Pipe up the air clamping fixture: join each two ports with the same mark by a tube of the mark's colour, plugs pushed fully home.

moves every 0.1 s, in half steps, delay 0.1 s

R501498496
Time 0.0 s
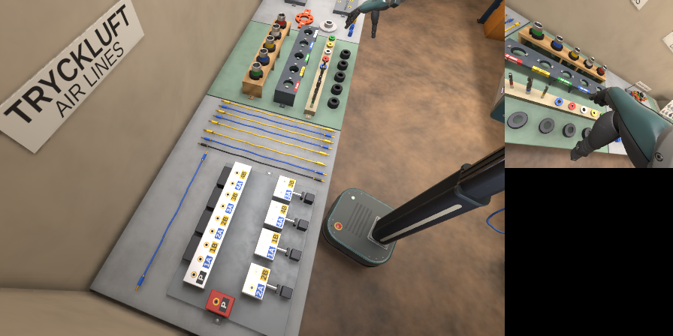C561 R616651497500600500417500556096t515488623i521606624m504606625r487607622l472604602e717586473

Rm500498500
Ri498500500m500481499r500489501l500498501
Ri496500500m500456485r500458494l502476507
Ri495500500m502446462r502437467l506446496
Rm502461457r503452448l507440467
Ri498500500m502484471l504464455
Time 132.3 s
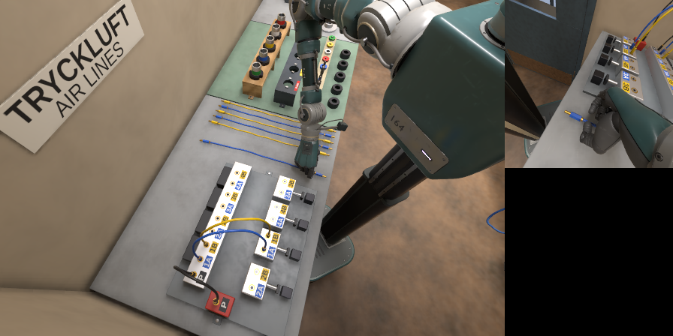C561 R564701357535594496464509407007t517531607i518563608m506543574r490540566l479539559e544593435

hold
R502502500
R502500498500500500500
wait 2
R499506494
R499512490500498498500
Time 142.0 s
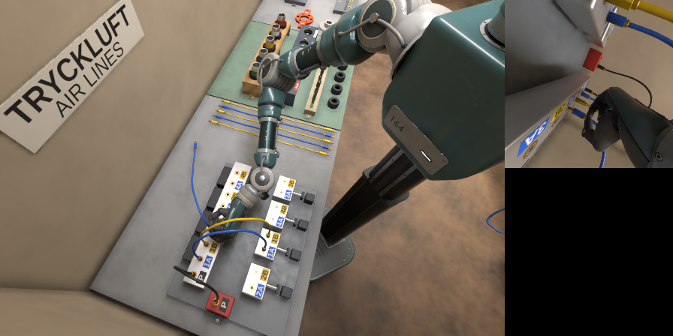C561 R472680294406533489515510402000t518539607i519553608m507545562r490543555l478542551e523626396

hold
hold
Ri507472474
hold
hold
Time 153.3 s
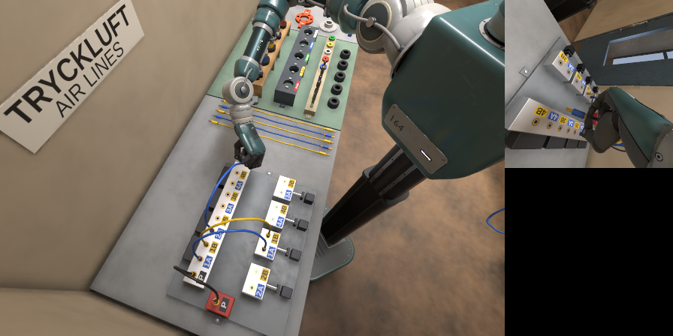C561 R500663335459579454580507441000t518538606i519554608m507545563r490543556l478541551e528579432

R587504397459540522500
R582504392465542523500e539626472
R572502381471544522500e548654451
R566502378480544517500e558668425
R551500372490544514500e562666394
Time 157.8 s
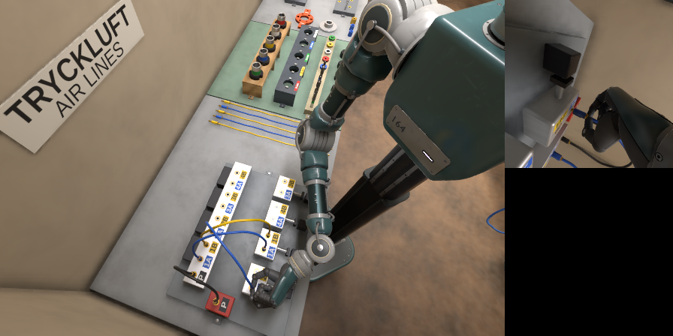C561 R504682254406533507495508400000t518539606i519554607m507545562r490543556l478542551e552648355

hold
Rt505528476
hold
hold
R506528503
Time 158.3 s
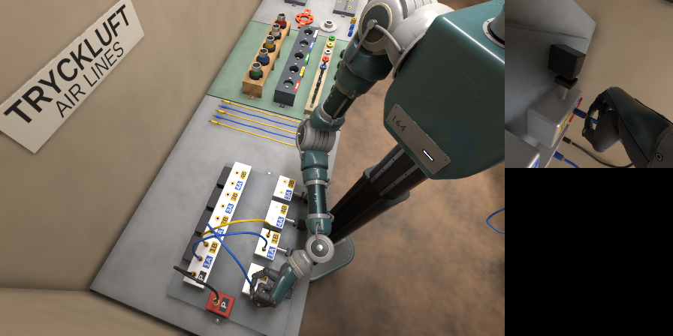C561 R504684255406533508495508400000t518540606i519554608m507545562r490543556l478542551e552648355

hold
Ri507472475
R506524503t503521484i505478483m500499503r500499502l501499502
R506520503t501506495i501494495m500498507r500498507
R504514501t500494502i499507500m500499506r500498505l501498507
R505508503t500491502i499510500m499500508r500499507l500499504
R506498501t502491503i499509501l500499502
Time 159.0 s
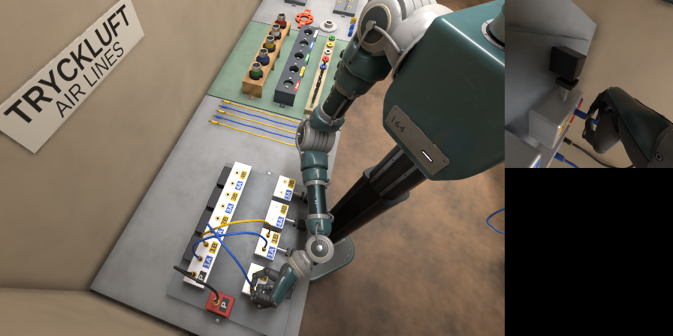C561 R504684255406533508495508400000t516537606i519556607m507543568r490541561l479541554e552648355

R508486499t500496499m500499503r500499503l500500502e496498501
R520484499t500500499i499500500m500500501r500500501
R528484500i500498500m500500501r500500501
R537482505499502496500l500499501
R540482515501502492500
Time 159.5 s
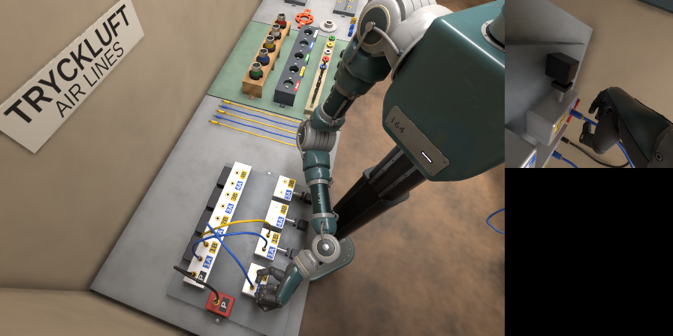C561 R507682255406533508495509401008t518530607i518564608m506543574r490540566l478540558e553648356

R541484533499504482500
R540492555498506470500l501500501
R541498575496510458500
R541504591497510450500e515492581
R542506599496512442500e508486588
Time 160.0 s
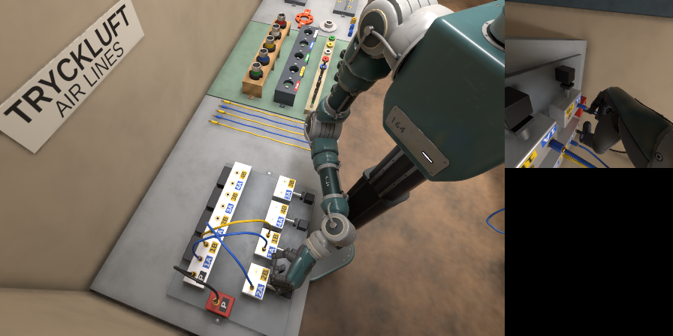C561 R519680268418556512492509401007t518531607i518563608m506543574r490540566l479539560e559649366

R542508601495512438500
R543510603493512438500
R543512605493512438500
R544512611493514438500
R546512613494514440500
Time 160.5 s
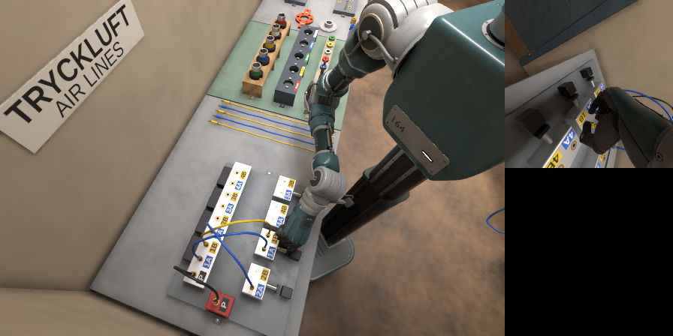C561 R531684295460591513487509401007t518531607i518563608m506543574r490540566l479539560e560643391

R549516616492512445500
R551518620491512449500
R551518622492512455500
R551518622494512460500
R553520622496510468500
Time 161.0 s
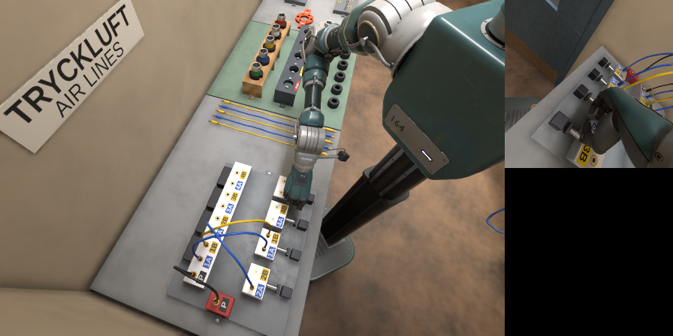C561 R545688326506600508480509402007t518531607i518563608m506543574r490540566l479539560e557620422

R555524621496510474500
R555528621495510478500
R555530618496508482500
R552530614496508484500
R549530606498508486500
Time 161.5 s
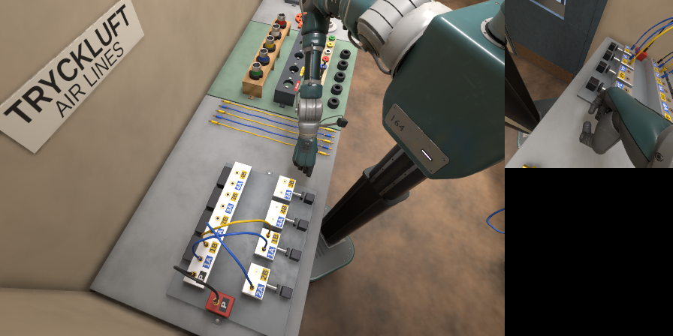C561 R560695358527596502474509404007t518531607i518563608m506543574r490540566l479539560e551590437

R543528593498506486500
R537524578496506486500
R526518559496504488500
R518512542499504492500
R512508525499502494500
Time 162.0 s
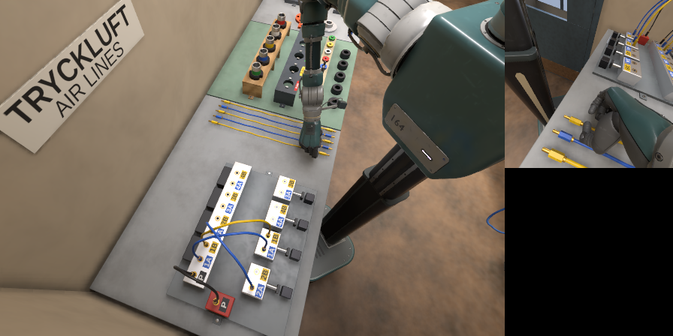C561 R570701379537593497470509405007t518531607i518563608m506543574r490540566l479539560e547582439

R510504513
R505500503500500498500
R502500500
R500500498
hold
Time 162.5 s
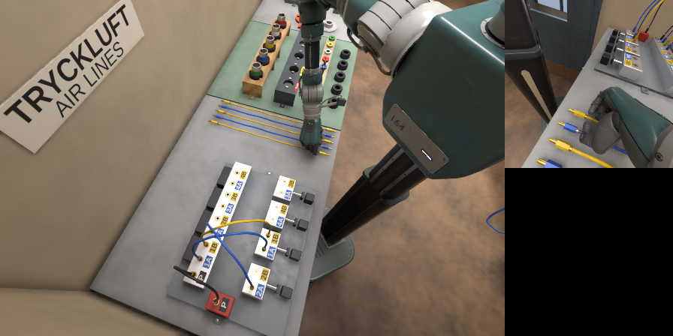C561 R571701381540592496469509405007t518531607i518563608m506543574r490540566l479539560e546582438

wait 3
R499500496
hold
hold
R500498498
hold
R499502496
R499508494
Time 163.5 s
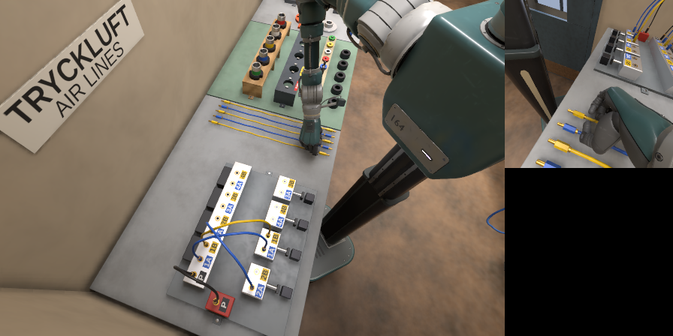C561 R571702381540592496469510405007t518531607i518563608m506543574r490540566l479539560e546582438

R499514492
R499520490
R499522490
R499520494
R499516496
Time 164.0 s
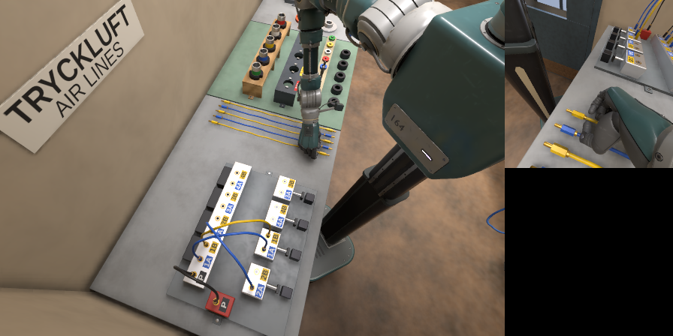C561 R570706379540592496469510405007t518531607i518563608m506543574r490540566l479539560e546586437

R499512496
R500508498
hold
Ri499503502
Rt500501499
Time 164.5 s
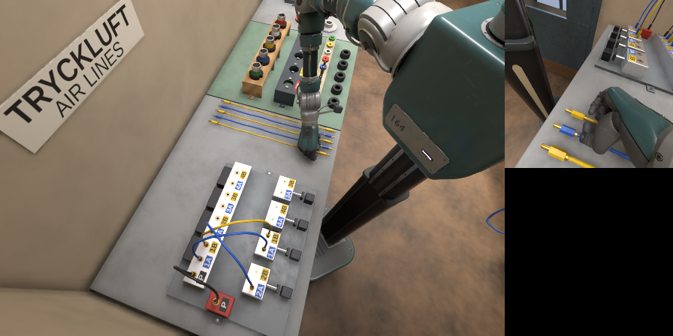C561 R570708379540592496469509405006t518531607i518561606m506543574r490540566l479539560e547589437

Ri499504503
Rt500505500i500498502
Ri500497502
Rt500504500
Rt500503500i500497502
Ri500497502
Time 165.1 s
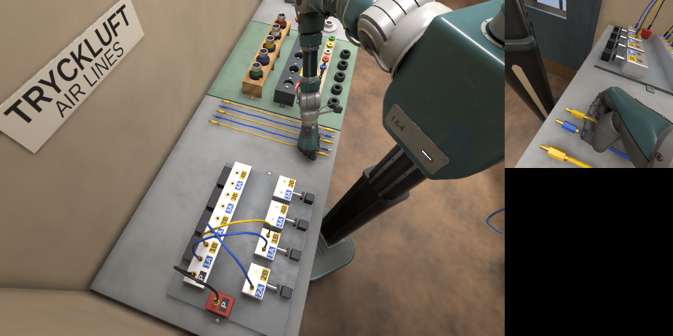C561 R570708378539592496469509405000t518535607i519558607m506543574r490540566l479539560e547589437

Rt499502500i500497501
Rt499503500i500496501
Ri499501501
Rt500504500
Rt500503498i500497499m500500499r500500499l500500499
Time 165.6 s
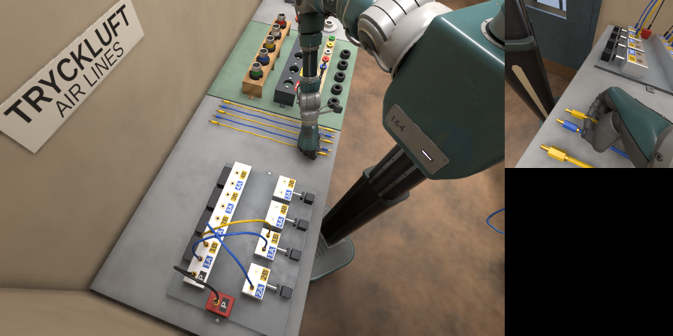C561 R570708379540592496469509405000t518538607i519555607m506543574r490540566l479539560e546589437

Rt500506496i501493497m500500497r500500497l500500497
Rt501509494i502491495
R502500502i502491496m500500497r500500497l501500497
R502490502m500500497r500500497
R502474500m500500497r500500497l501500498
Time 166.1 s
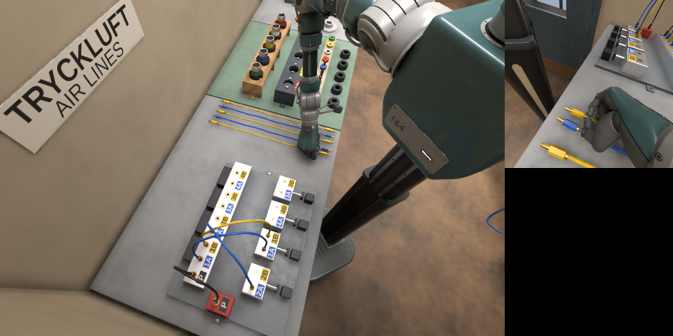C561 R570708379539592496469509405000t519538606i520554607m506543571r490540563l479539557e547589437

R502458498t499507496i499494497m500500497r500500497l500500498
R502458498t499504498i499496499m500500497r500500497l500500498
R502466498m500500497l500500498
R502478498m500500497r499501498l500501498
Rt500505497i500496498m500501498
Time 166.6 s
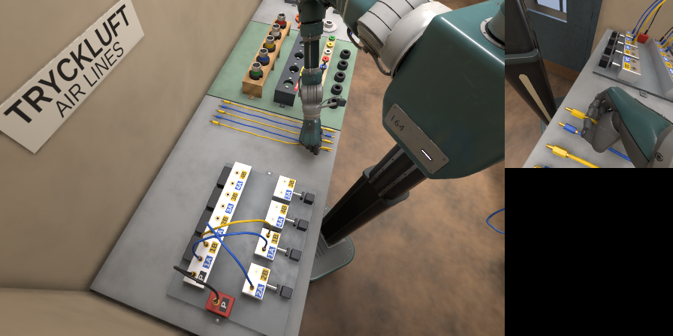C561 R570699379540592496469510405000t519537607i520554608m506544566r491540559l479540553e545581438

Rr500501499l500501499
Rm500501499r500502499l500501499
hold
R497498496500498500500t500509495i501493496m500500501r500501500l500500501
R493496493501496504500t501514491i502488492
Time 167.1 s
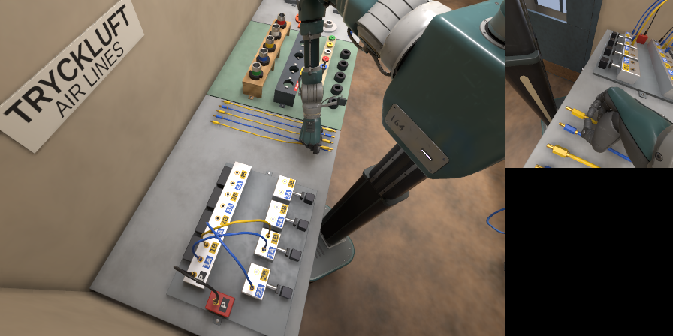C561 R570698379540592496469510405000t518537607i519554608m506545564r490542557l478541551e545580439

R483490482497492510500t501517489i503486491m501500500l500501500
R472484472495488519500m500500499r499501499l500501499
R454478460492480529500
R440472450487474536500
R431468439484472543500m500501499
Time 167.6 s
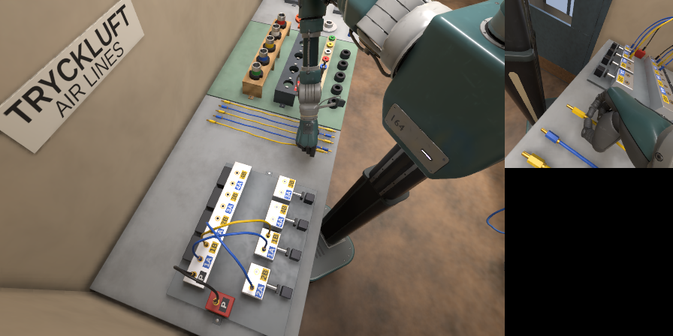C561 R562695373525597496479501402000t518538607i519553607m506544564r489543557l478542551e546579439

R422466434480472547500t502519487i504484489
R420464432481476549500t502522484i504481486r500500499
R418464433483480553500t503525481i505479483
R420466431488484556500t504527478i506477480
R420468431490488558500t505529475i507475477
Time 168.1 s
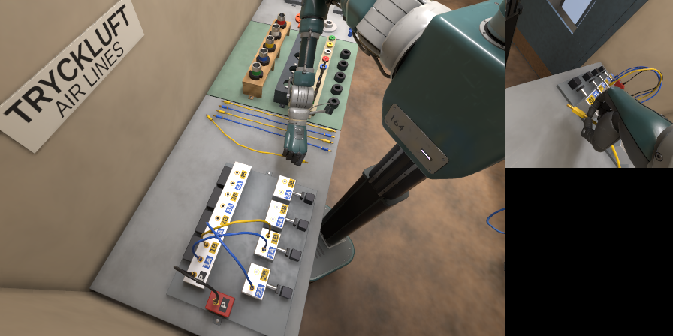C561 R540686356484597482505483402000t518539607i519553607m506545563r490543556l478542551e551580440

R420470431492492560500t505530474i507474476
R422474430492496560500
R424480432492496560500i507473476
R424486434492496560500
R424492434492496560500
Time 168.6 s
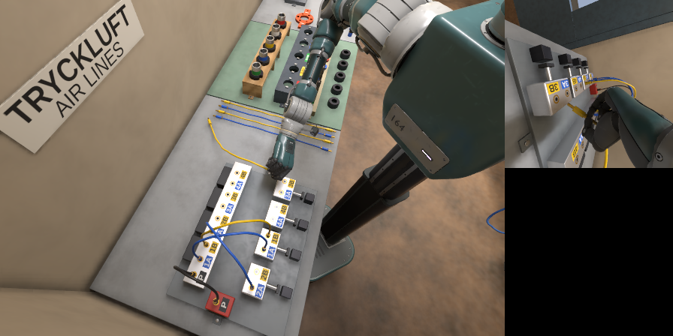C561 R517678338439575474521484404000t518540607i519554607m506545563r490543556l478542551e568598436

R422494432492498558500
R420494431493498551500
R417494429496500545500
R415496427501502534500
R417496427503502522500
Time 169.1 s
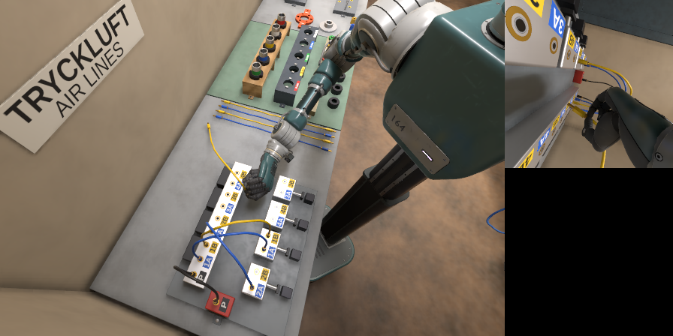C561 R495675321412538470528490404000t518540607i519554607m506545563r490543556l478542551e576623420

R422496434506504513500
R432500445505504507500
R449504455505502503500
R463506467502502502500
R477504477
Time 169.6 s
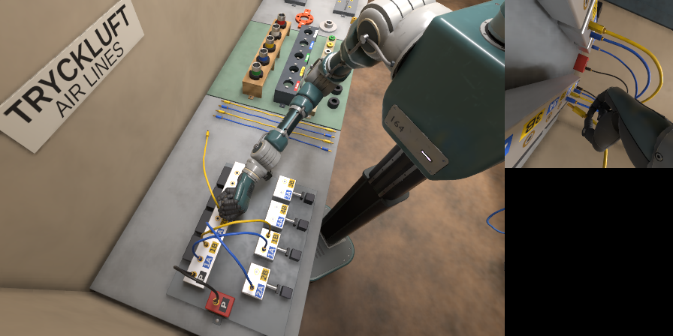C561 R478675307409531474526496404000t518540607i519554607m506545563r490543556l478542551e562635405

R488504486t505528475i507474477
Rt504525479i506476481m500500499r500501499l500500499
R500500498t503522483i505479485m500501497r500501498l500501498
Rt502518487i504483489
Rt502516489i503485490m500500499
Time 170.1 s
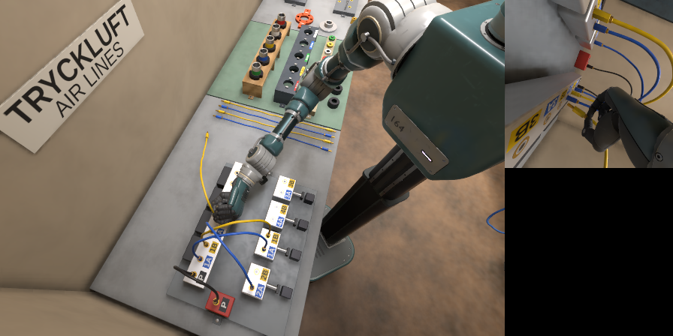C561 R474676304408531475525497403000t518539607i519553608m506546561r490544555l478543550e559637402

Rt502515491i503486492m500499502r500500501l501499501
Rt501512493i502489494m500499503l501499502
Rt500509495i501492496m500499504r500499503l501499502
R504500499t500506496i501495497m500499504r500499503l501499503
Rm500499504r500498504l501498503
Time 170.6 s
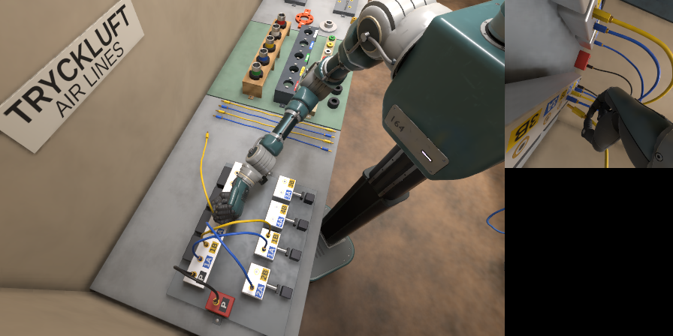C561 R474676304408531475525497403000t518538608i519553608m507545564r490543557l478542551e559637402

R504500499m500499504r500499504l501499503
R504498499
Rt500507496i501494497
Rt500508495i501493496
Rt500509495
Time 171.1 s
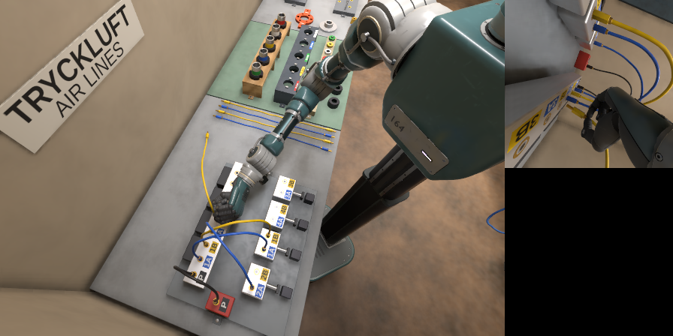C561 R475676304408531475525497403000t518538608i519553608m507543568r490542561l479540555e559637402

R502500500i501492496r500500499
R501504506t500510494m500500499
R501508510i502491495l500500499
R501512510t501511493r500500499
R503512506502500502500t501512493i502490494m500501499
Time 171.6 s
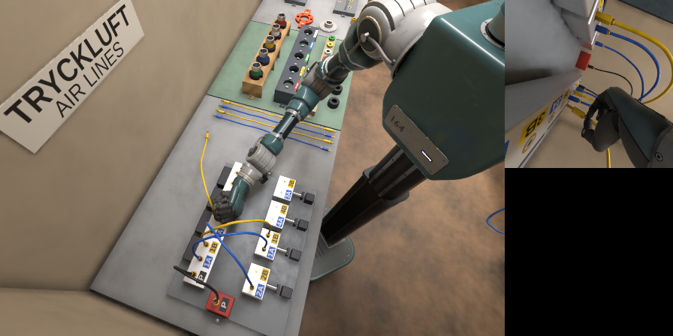C561 R475677305408531475525497403000t518538608i519553608m507543568r490542560l479540555e559637403

R502510502r500500499
R504508497504500499500t501513492i502489493m500500499l500500499
R505506493510500501500t501514492i502488493m500500499r500501499
R509504491516500502500t501511494i502491495
R509502491516500502500t500508495i501493496
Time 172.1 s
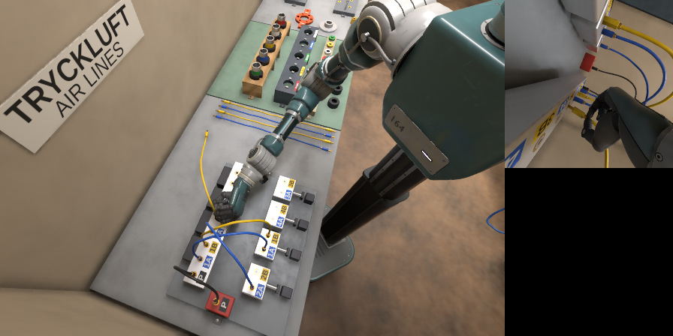C561 R475680305408532476525502403000t518538608i519553608m507544566r490542559l478540553e559637402

R507502491514500500500t500509495m500500501r500499501l501500501
hold
R504500497504500499500t501510494i502492495
Rt501511494i502491495
Rt501511493i502490494
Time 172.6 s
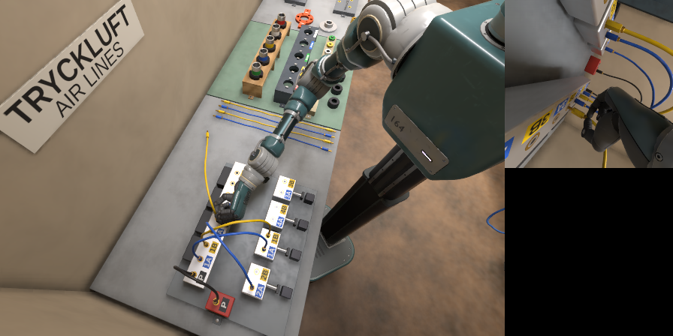C561 R476680304408533479525510404000t519538608i520553608m507544567r490541560l479540554e556636403

Rt500512493
Rm500500501
Rt501513492i502489493
Rm500500499r500500499l500500499
Rt501514491i502488492r500501499
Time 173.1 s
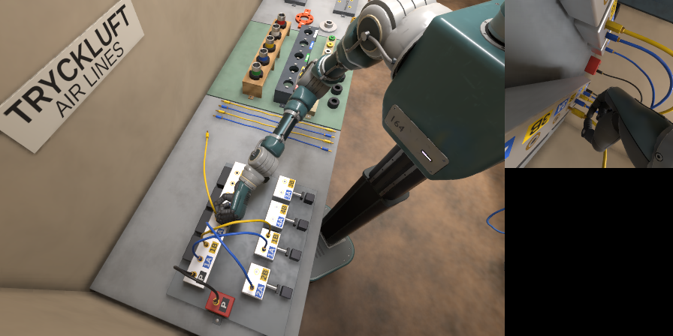C561 R476680304408533479525510404000t518538608i519553608m507544568r490541560l479540554e556636403

Ri502487492m500500498l500501499
R502504500t501515490
R502510500t501516490i502486491
R502518500m500500501l500500501
R504526501t502517489i503485490r500499501
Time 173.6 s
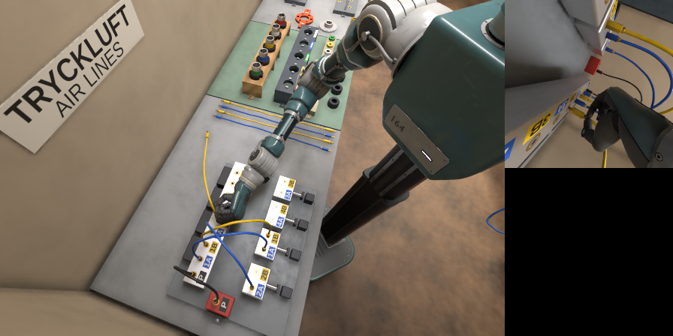C561 R476680304408533479526510404000t518538608i519553608m507544565r490542559l478541553e556636403

R504530501
R505536505t502518488m500500501
R505536505i504484489l501499500
R505532505t502519487
Ri504483488
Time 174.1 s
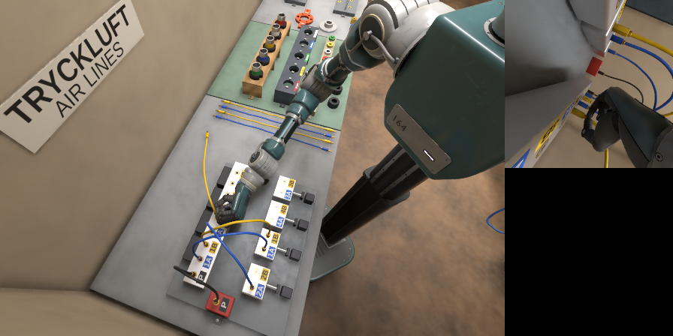C561 R476683304408532478526509404000t518538608i519553608m507544567r490541560l479540554e558637401

Rt502520486
Rt502521486i504482487
Rt502520486i504483488
R505528503t501513491i502490492m500500502r500500502l500500501
R505522503t500500498i500502498m500499505l500500503
R505516503t499493499i499509500m499500505l500499503
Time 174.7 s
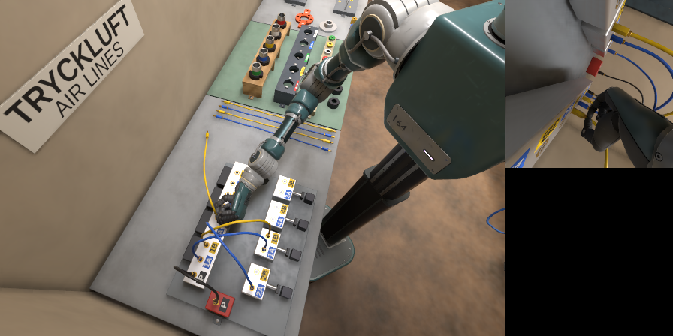C561 R476683304408532478526509404000t518538607i519553608m507544568r490541561l479540555e557637401

R506510501t499492500i498510501m499500505r499500502l500500502
R508502501t499493500i499509501m500500502l500500502
R506484497t500498500i500503500m500500502r500500502
R514484502r500500502l500500502
R523484505i500499500r500500502
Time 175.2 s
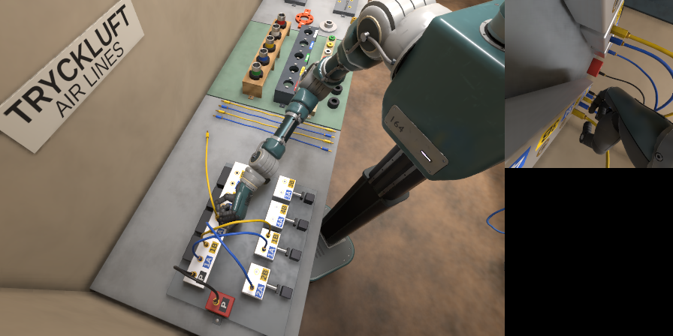C561 R477683304408534479526510404008t517531606i518564608m506543574r490541563l478540558e558637402

R528480510500498502500
R527478520500492502500r500499501l501499500
R517476536500480500500r500499501
R504480554500468500500
R486484573500456500500
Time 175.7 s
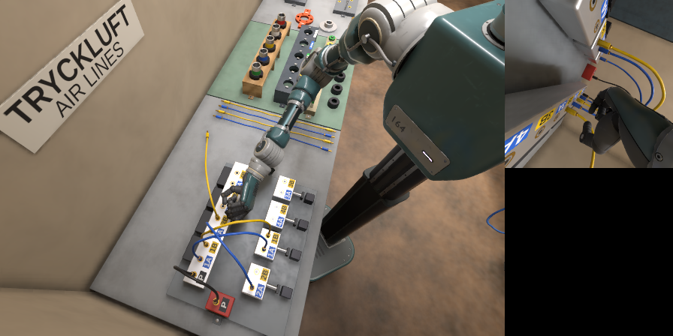C561 R483677310410533471534510407007t518531606i518563608m506543574r490540566l479539559e558631410

R475490584500446500500
R466492590504442497500
R464494590507444493500
R466492586516446488500
R469494581526450482500
